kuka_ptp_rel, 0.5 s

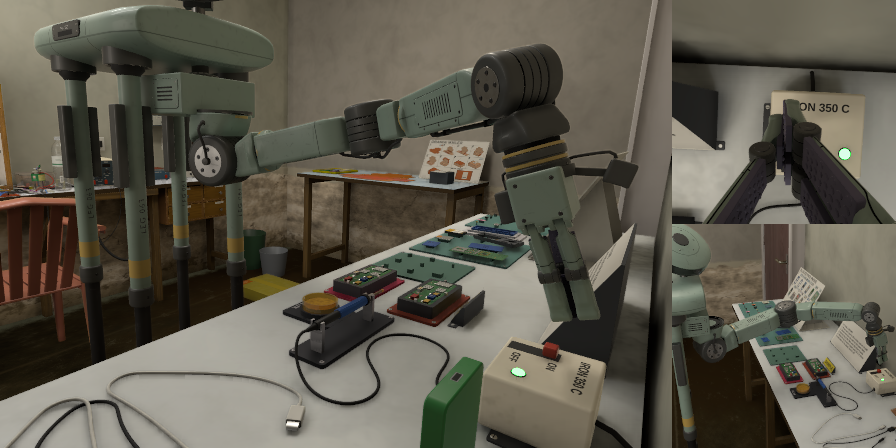R joints -15 103 91 55 93 82 -42, 954 -141 118, 34 1 -94, 3 -100 0, 0. Torso joints 608. Base. Camera 999 -647 289, -57 80 -21, 81 58 3

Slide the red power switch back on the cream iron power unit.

PTP_REL {A1 2.73, A2 -1.25, A3 0.48, A4 -6.01, A5 0.09, A6 -1.09, A7 4.32}
GRIP(0.5)
